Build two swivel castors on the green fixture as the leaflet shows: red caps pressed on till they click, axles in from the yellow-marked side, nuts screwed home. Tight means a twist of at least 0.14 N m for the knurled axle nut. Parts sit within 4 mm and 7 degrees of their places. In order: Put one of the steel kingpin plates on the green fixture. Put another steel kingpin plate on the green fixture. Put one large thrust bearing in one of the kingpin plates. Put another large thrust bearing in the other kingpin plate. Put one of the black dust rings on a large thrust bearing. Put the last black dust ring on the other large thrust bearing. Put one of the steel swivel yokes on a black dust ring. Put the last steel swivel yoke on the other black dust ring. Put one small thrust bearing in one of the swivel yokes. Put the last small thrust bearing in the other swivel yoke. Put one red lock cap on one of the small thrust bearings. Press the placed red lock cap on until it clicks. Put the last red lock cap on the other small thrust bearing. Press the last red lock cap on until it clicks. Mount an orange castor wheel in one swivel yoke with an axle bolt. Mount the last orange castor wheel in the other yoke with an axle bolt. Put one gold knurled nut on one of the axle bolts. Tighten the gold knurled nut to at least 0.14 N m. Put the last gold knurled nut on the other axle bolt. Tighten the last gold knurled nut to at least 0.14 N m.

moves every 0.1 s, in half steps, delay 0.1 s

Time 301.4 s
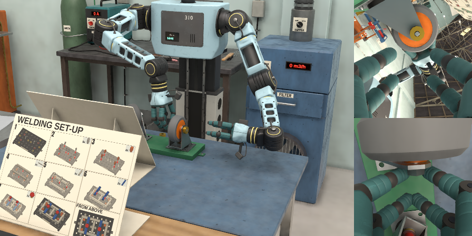C519 R489644658514598490445499417013t518489630i519518632m481504629r481493630e428566714 L533640639409503541462453420033t518525631i519476631m481476631r481524630e583610688

R504500530500548500500 L510468503421530482500t501500500i500500501m500500501r500501500
R506500530500548500500t500512495i500478490m500482490r500518490 L507466507419534482500t500500501i500498501m500498501r500502501
R507500527500548500500t500514493i500474487m500479487r500522487 L505464507419538482500t500502501i500496501
R509500527500548500500t500516491i500470484m500476484r500525484 L505464507421542482500
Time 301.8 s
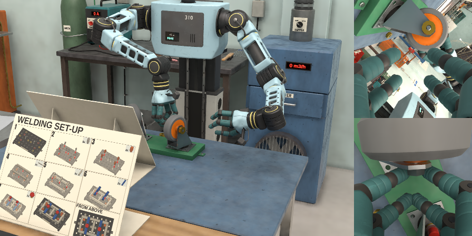C519 R490644662511598486424499435012t518489630i519517631m481504629r481494630e427565715 L536636639419534548444430455030t519524631i519478631m481478631r481523630e592605687

R511500527500548500500t500518490i500467481m500473481r500528481 L505464509425544481500
R513500527500546500500t501520489i500464478m500470478r500530478 L505464509427548481500
R513498527500546500500t501521489i500463477m500469477r500532477 L504466514429550483500e537456489
R515498524500546500500m500469476 L502468516429554483500e537454489
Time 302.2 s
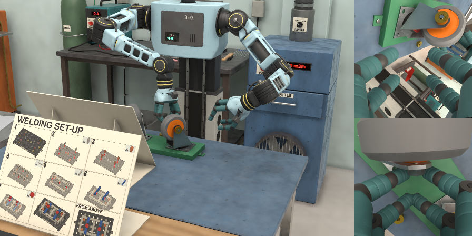C519 R492644666506598483409499458011t518490629i519517631m481504629r481494629e427564714 L537631640437563546431428504032t518524631i519476631m481476631r481524631e599600687

R517498522498548500500 L500468516431556482500
R519498522500548500500t500516492i500469483m500475483r500525484 L500468518433556480500
R521498520500548500500t500510496i500478490m500483490r500517491 L500468518433556480500
R520498518500548500500t500509497i500479491m500484492r500516492 L501470520435556478500
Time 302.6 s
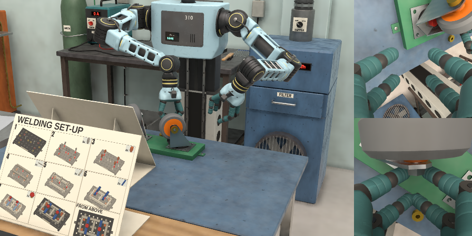C519 R494644670501598482401498484012t519489629i519517631m481504629r481494629e429565713 L538627642458585532433448552032t518524631i519476631m481476631r481524631e605593685

R524500517498548500500t500508498i500481492m500486493r500514493 L498472518435556478500
R524500515498548500500t500511496i500477490m500482490r500518490 L498474518441554479500
R524500513500546500500t500514494i500474487m500479487r500522487 L498476518447548480500
R524500511500546500500t500516492i500470484m500475484r500525484 L498482516460538483500
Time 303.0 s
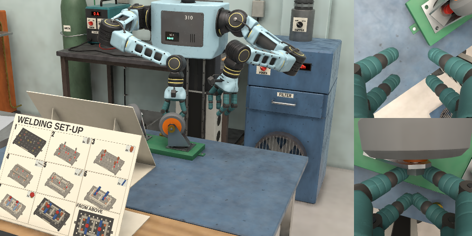C519 R498644672496598482401498512012t519489630i519517631m481504630r481494630e433566712 L538623644477597508450481585032t518524631i519476631m481476631r481524631e609587685

R523500509500544502500t500518490i500467481m500473480r500528481 L498486512470528488500
R521500507500538502500t500516492i501470484m500476484r500525484 L497490508483516494500
R519500506500532500500t500517491i501467481m500473481r500528481 L499494506492508497500
R515498504500524500500t500519490i501464478m500470478r500530478
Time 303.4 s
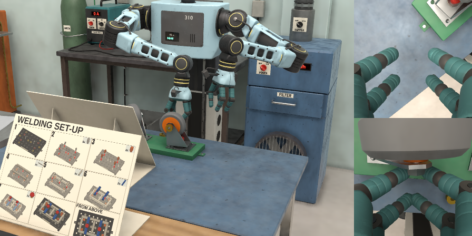C519 R502644673491598484406497535012t519489629i519517631m481504629r481494630e439567711 L538621645484599495464499593032t518524631i519476631m481476631r481524631e611584686

R511498505500518500500t500520489i501462476m500469476r500532477
Ri501462476
Rt500515492i501469482m500475483r500525483
Rt499509496i501477489m500483490r500517490
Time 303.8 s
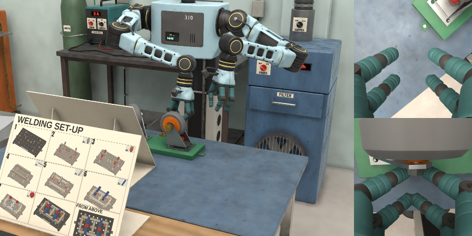C519 R504644673490598485410497544011t519489629i519517631m481504629r481494630e442568710 L538620645484599494464500593032t518524631i519476631m481476631r481524631e611584686

Rt499507498i501481492m500486493r500514493
Ri501482492
Rt500510496i501480491m500484491r500516491
Rt500513494i501476488m500480488r500520488 L500500502
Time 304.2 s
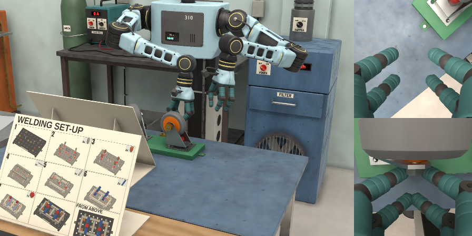C519 R504644673489598485411497545013t518488630i519517631m481504630r481493630e442568710 L538620645484599494464500593032t518524631i519476631m481476631r481524631e611584686

Rt500516493i501473486m500477485r500523486
R498500502i501473486
R498500502500498500500t500511495i501478490m500482490r500518490
R496500502500496500500t500514494i501474487m500479487r500521487
R497500504500494500500t500509496i501482492m500486492r500514492
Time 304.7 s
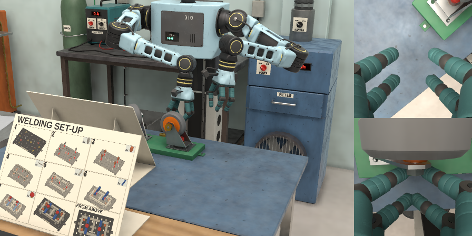C519 R503644673490598485410497544012t518488630i519517631m481504630r481494630e442568710 L538621645484599494464500593032t518524631i519476631m481476631r481524631e611584686

Rt500509497i501482492
Ri501482492
Ri501482492
hold
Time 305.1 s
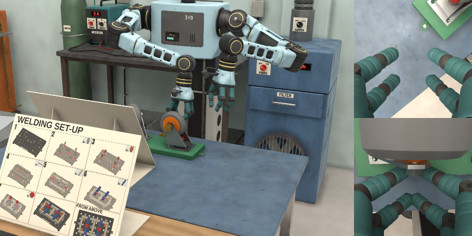C519 R503644673490598485409497542013t519487630i519516631m481504630r481493630e441568710 L538621645484599494464500593032t518524631i519476631m481476631r481524631e611584686

hold
Rt500505498i501491497m500493497r500508497
Rt500501500i500501500m500501500r500500501
Rt500498500i500502500m500502500r500498500
Rt500496500i500504500m500504500r500496500
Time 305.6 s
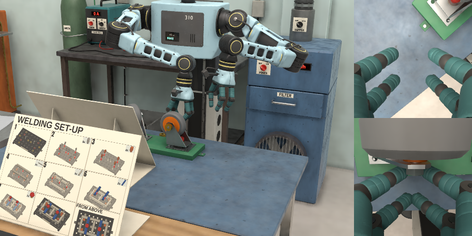C519 R503644673490598485409497542014t519487630i519517631m481505630r481492630e441568710 L538621645484599494464500593032t518524631i519476631m481476631r481524631e611584686

Rt500488500i500510500m500516500r500487500
Rt500488501i500511500m500516501r500486501
Rt500493501i500505500m500514501
Ri500499500r500493500
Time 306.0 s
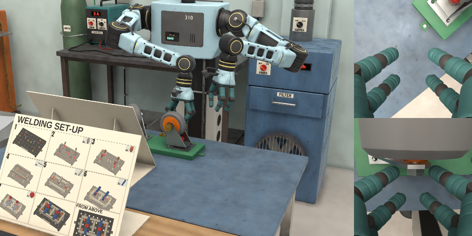C519 R503644673490598485409497542035t519476631i519527631m481518631r481481631e441568710 L538621645484599494464500593032t518524631i519476631m481476631r481524631e611584686

Rt500501500m500504500
Rr500498500
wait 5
R500496502
R501492506
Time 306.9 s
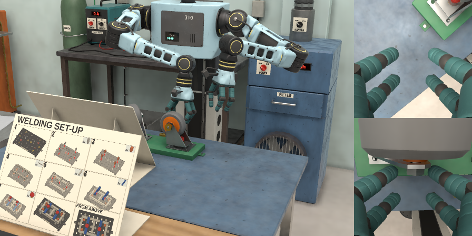C519 R503644673490598485409497542032t519476631i519524631m481524631r481476631e441568710 L538621645484599494464500593032t518524631i519476631m481476631r481524631e611584686

R503484510
R504472518
R505460526500498500500
R499460538504498498500
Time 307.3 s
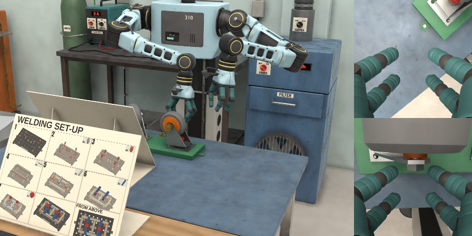C519 R504642675490598485409497542032t519476631i519524631m481524631r481476631e441567710 L538621645484599494464500593032t518524631i519476631m481476631r481524631e611584686

R486472552509496495500
R466502565517496492500t500497500i500503500m500503500r500497500
R445538575523498489500
R429566579527500487500
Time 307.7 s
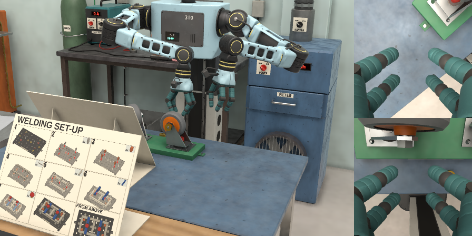C519 R502638682493599488408498540033t519476631i519524631m481524631r481476631e435565711 L538621645484599494464500593032t518524631i519476631m481476631r481524631e611584686

R423582576528502484500
R431576563524504485500
R446562551519504490500
R464542535511502493500
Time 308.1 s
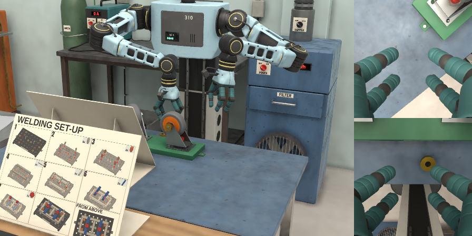C519 R491649694501600503409500540038t519473631i519527631m481527631r481473631e422571718 L538621645484599494464500593032t518524631i519476631m481476631r481524631e611584686

hold
hold
hold
hold
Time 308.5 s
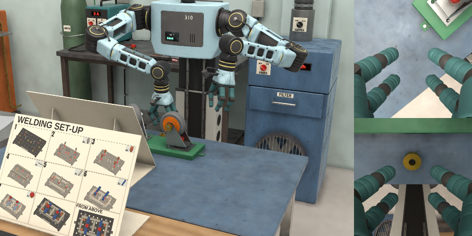C519 R486655698504600508409501541038t519473631i519527631m481527631r481473631e418574722 L538621645484599494464500593032t518524631i519476631m481476631r481524631e611584686

R501510504 Le498494502
R501522506
R503538510
R505548511502502500500
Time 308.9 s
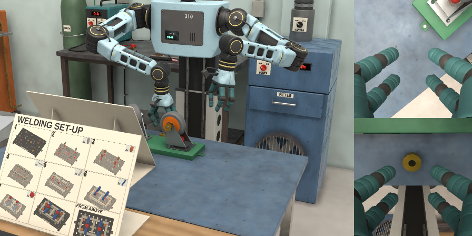C519 R487657699504600508409500541038t519473631i519527631m481527631r481473631e418574722 L538621645484599494464500593032t518524631i519476631m481476631r481524631e611583686

R505548509
R503542508500500500500
R501530506
R501522506t500506500i500494500m500494500r500506500
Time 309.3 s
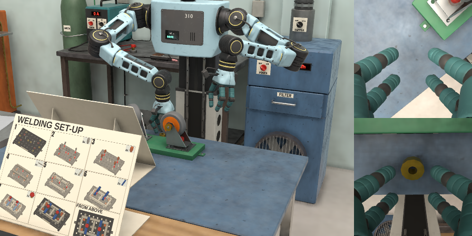C519 R487665700504599509409500542038t519473631i519527631m481527631r481473631e421578722 L538621645484599494464500593032t518524631i519476631m481476631r481524631e611583686

R501512504t500513500i500488500m500488500r500512500
R500508502i500488500m500488500r500512500
Rt500512500i500488500m500488500r500512500
Rt500502498i500495498m500498499r500502499
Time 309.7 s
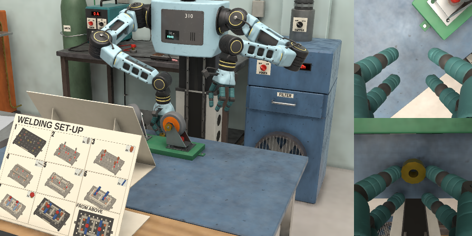C519 R488666700504600508409500541024t519481632i519521632m481517631r481483631e421579722 L538621645484599494464500593032t518524631i519476631m481476631r481524631e611583686

Rt500505497i500489496m500495497r500505497
Rt500509494i500483492m500491494r500509494
Rt500510496m500490495r500510495
R498504502t500512496i500482494m500491496r500509496
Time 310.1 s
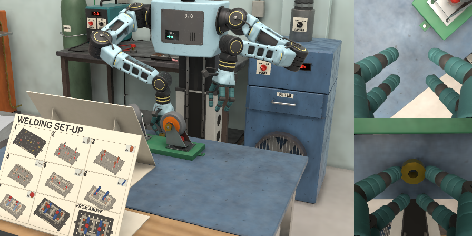C519 R488667700504600508409500541022t519482630i519519630m481509628r481491628e421580722 L538621645484599494464500593032t518524631i519476631m481476631r481524631e611583686

Rm500495499
hold
hold
R498498502 L483496512502498502500
R499490504 L465496525502496504500
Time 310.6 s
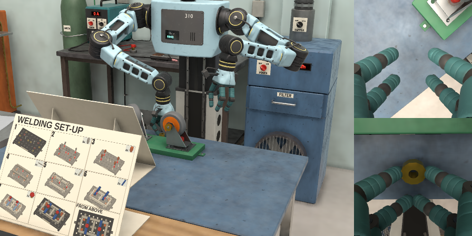C519 R488667700504600508409500541021t519482630i519519630m481506627r481493627e421580722 L538621645484599494464500593032t518524631i519476631m481476631r481524631e611583686

R494474513499494496500 L437494542505492505500
R485452522499486492500 L411492558507490507500
R469428540498472482500 L386492575509488509500
R452410554498462472500 L372492587509488509500e410542461
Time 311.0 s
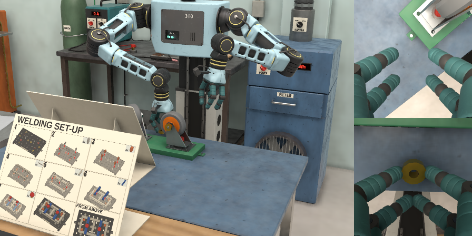C519 R486662702506599508407502537021t519482630i519520631m481506627r481493627e419578723 L527620652481598497460495592032t518524631i519476631m481476631r481524631e606588684

R432400565499452458500 L363496594507490509500e402534458
R418398567499448446500 L361502596505490507500e396524459
R407412558500452434500 L363514600
R399430543498458424500 L365526600500494502500e378524475
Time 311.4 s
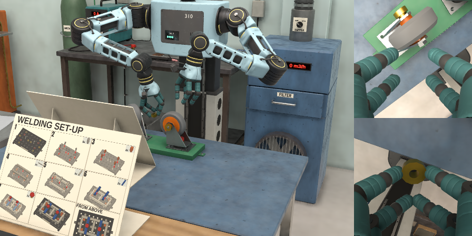C519 R475646712527596511404526512021t519483630i519520631m481506627r481493627e401569738 L505620666478597499455490589032t518524631i519476631m481476631r481524631e590594677

R392456522498470418500 L369542597498496498500e371520484
R388478504497480412500 L375554592493496495500
R383496485495492410500 L386562587491498491500e371510502
R379510471490502408500t500510497i500481492 L401562577489500489500e382500507
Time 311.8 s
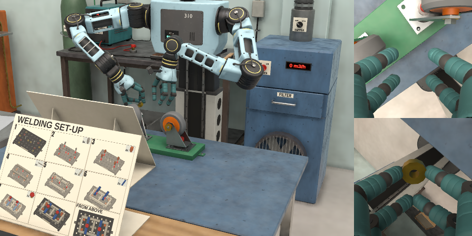C519 R461639716560578519421561497021t519483630i519520631m481506627r481493627e389567765 L485626680479598498452492587032t518524631i519476631m481476631r481524631e568598673

R382520458486514409500 L425554560489500491500e404496508
R389526450483524411500 L447540543489500493500e430492507
R404530444482530420500 L473524526e460492503
R422532443481532432500 L490512513
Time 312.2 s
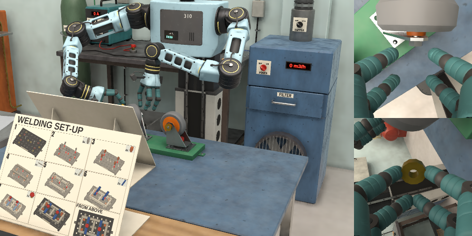C519 R441640710591539513462592495021t519482631i519519631m481506627r481493627e391576766 L471635691486599491452501587032t518524631i519476631m481476631r481524631e550598675

R446528454483530448500
R465522466485524464500
R483512480491516479500
R493506491
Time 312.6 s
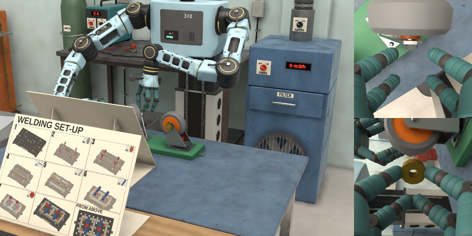C519 R430644701600506495493599490021t519482631i519519631m481506627r481493627e400590757 L469637692486599490452502588032t518524631i519476631m481476631r481524631e548597675

hold
hold
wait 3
R504498501
R506498501 L506500499
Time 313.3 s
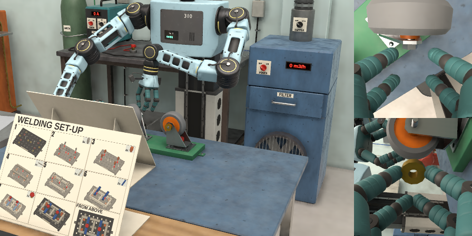C519 R429645700600502491497599488021t519482631i519519631m481506627r481493627e402593755 L469637692486599490452502588032t518524631i519476631m481476631r481524631e548597675

hold
R506498501
hold
hold
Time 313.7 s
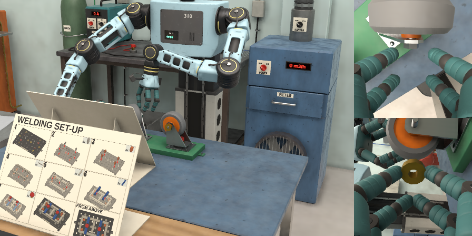C519 R430645700600502491497599488021t519482631i519519631m481506627r481493627e402593755 L469637692486599490452502588032t518524631i519476631m481476631r481524631e549597675

hold
L502504500
L504512498502502502500
L504520498
L503526496504502501500
L501526496
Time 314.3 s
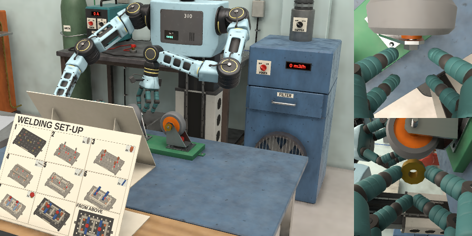C519 R430645700600502491497599488021t519482631i519519631m481506627r481493627e402593755 L469638692486599491452501588032t518524631i519476631m481476631r481524631e550598675

L499524496502500502500
L498518498
L498512500t500495500i500505500m500506500r500495500
L500508500
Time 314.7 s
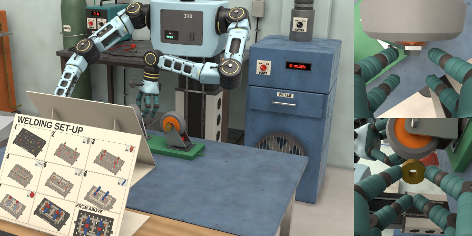C519 R430645700600502491497599488021t519482631i519519631m481506627r481493627e402593755 L469643691485599492453500588032t518524631i519476631m481476631r481524631e551599675

Lt500495500i500505500r500495500
Lt500495500i500505500m500506500r500495500
Lt500495500i500505500m500506500r500495500
Lt500494500i500506500r500495500
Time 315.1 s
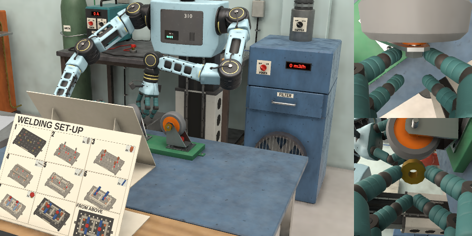C519 R430645700600502491497599488021t519482631i519519631m481506627r481493627e402593755 L469644691485599492452499588022t518519631i519480631m481482631r481519631e551599675

Lt500499500i500506500m500506500r500495500
Li500506500m500506500r500495500
Li500501499r500495500
Lm500506500r500495500
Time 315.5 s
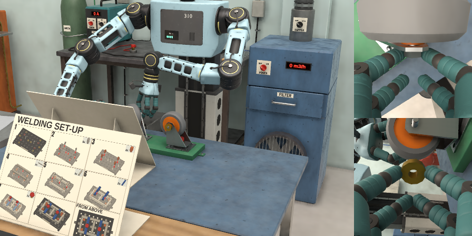C519 R430645700600502491497599488021t519482631i519519631m481506627r481493627e402593755 L469644691485599492452499588016t518517632i519484632m481488631r481513631e551599675

Lm500506500r500495500
Lr500495500
Lt500498500i500501500m500501500
Lt500489496i500515494m500514492r500486493
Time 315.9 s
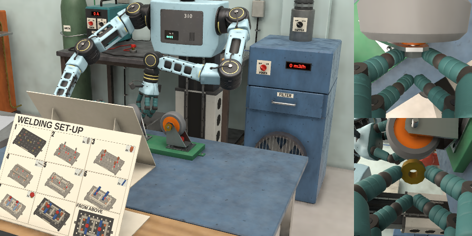C519 R430645700600502491497599488021t519482631i519519631m481506627r481493627e402593755 L469644691485599492452499588017t518517632i519484631m481494632r481508631e551599675

Lt500480491i500529485m500527482r500473483
Lt500477488i500533480m500531477r500470478
Lt500484492i500525487m500523485r500478486
Lt500490496i500518493m500516491r500485492
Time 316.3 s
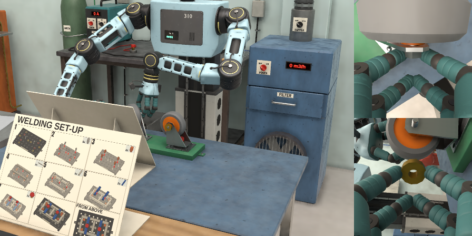C519 R430645700600502491497599488021t519482631i519519631m481506627r481493627e402593755 L469644691485599492452499588012t518514630i519486631m481496630r481506630e551599675

Li500518492
hold
L504500499500504500500
L506500497500510500500
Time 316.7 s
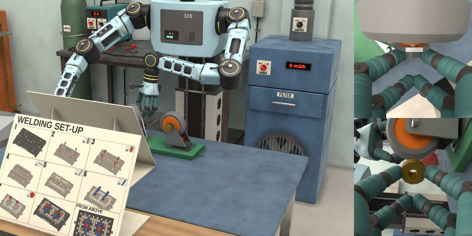C519 R430645700600502491497599488021t519482631i519519631m481506627r481493627e402593755 L469644691485599492452499588013t518515630i519486631m481496630r481506630e551599675

L509500495500518500500
L513498492498524500500
L517498488498532500500
L518500486500540500500
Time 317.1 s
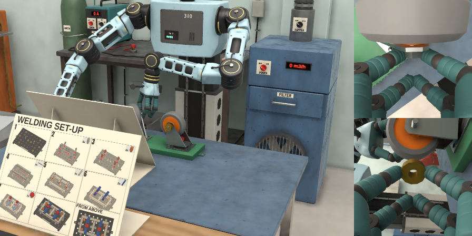C519 R430645700600502491497599488021t519482631i519519631m481506627r481493627e402593755 L470644690484599493460500592013t518515630i519486631m481496630r481506630e552598674

R504498499 L520500483500546500500
R508498499 L520500481500548502500
R514498498 L520500479500548500500t500486495i500521490m500520489r500481489
R522496497 L518500480500546500500t500487495i500520491m500518490r500482490
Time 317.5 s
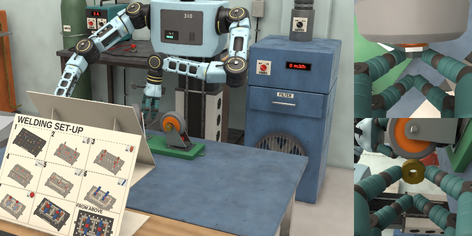C519 R430645699600502491497599488021t519482631i519519631m481506627r481493627e402593755 L472644688483599496480500598013t518515631i519486631m481496630r481506630e556595672

R530496498 L514500480500540500500t500489496i500518492m500516491r500484491
R538498495502500500500 L512500484500534500500e513494494
R544498494 L508500487500526500500
R547498492 L507500491500520500500t500486494i500521490m500520488r500481489
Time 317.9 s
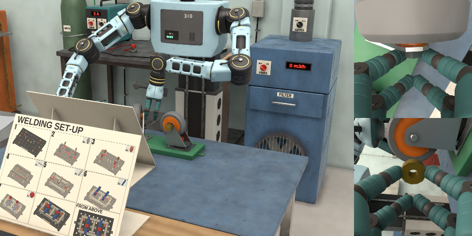C519 R434645699600502491497599489021t519482631i519519631m481506627r481493627e401592756 L475644685483598501508500600013t519515631i519486630m481496630r481506630e559593670

R545496492 Lt500489495i500517492m500516491r500484491
R540496495 L504500498500506500500t500489496
R532498496502500500500
R524498497
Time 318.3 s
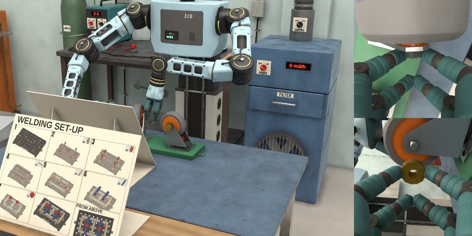C519 R441645697600502491498599489021t519482631i519519631m481506627r481493627e401592757 L475644683483598503516500599013t519515630i519486630m481496630r481506630e560592669

hold
hold
hold
hold
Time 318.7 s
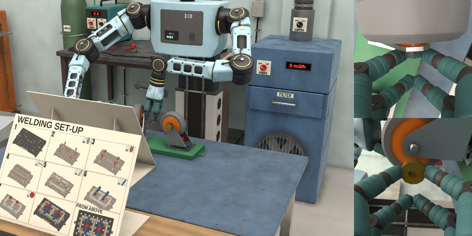C519 R444645697600501492498600490021t519482631i519519631m481506627r481493627e401593757 L475644683483599503517500599013t519515631i519486630m481496630r481506630e560592669

hold
R505500495488500502500
R509502491474498503500
R514506482456498506500
R517508476444498507500
R517506476444498507500e517508474
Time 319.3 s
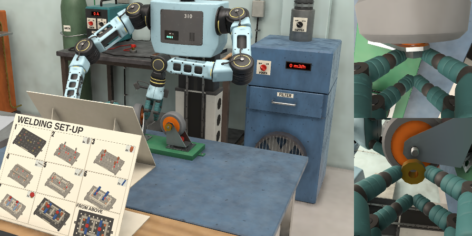C519 R445645695600502492497598478021t519482631i519519631m481506627r481493627e402594756 L475644683483599503517500599013t519515631i519486630m481496630r481506630e560592669

R516504482455498508500e513506478
R509502489472498505500e508502485
hold
Ri501481493r500504499
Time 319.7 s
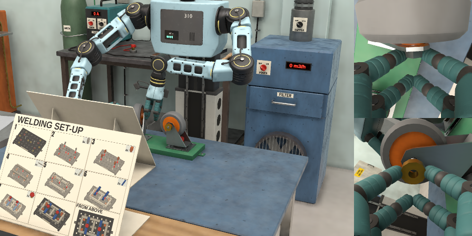C519 R447647692600503493494588453021t519482631i519519631m481506627r481493627e404595753 L475644683483599503517500599013t519515631i519487630m481496630r481506630e560592669

Ri501481493
Ri501481493
Ri501481493
R504498501i501481493
Ri501481493
R506498501i501481493
R506498501i501481493
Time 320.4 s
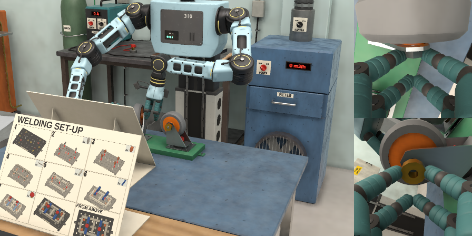C519 R447647692600503493494587451021t519482631i519519631m481506627r481493627e404595753 L475644683483599503517500599013t519515631i519487630m481496630r481506630e560592669

R508498501i501481493
R508498501498500500500i501481493
R510500499t500510497i501481493 Li501517493
R510500499i501481493
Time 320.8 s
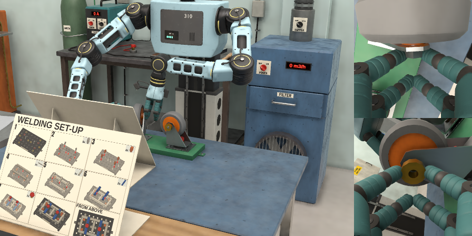C519 R448647692600503493494587451021t519482631i519519631m481506627r481493627e404595753 L475644683483599503517500599013t519515631i519487630m481496630r481506630e560592669

R510498501i501481493 Li501517493
R512498500i501482493 Li501517493
R510498501i501482493 Li501517493
R510498501i501482493 Li501517493
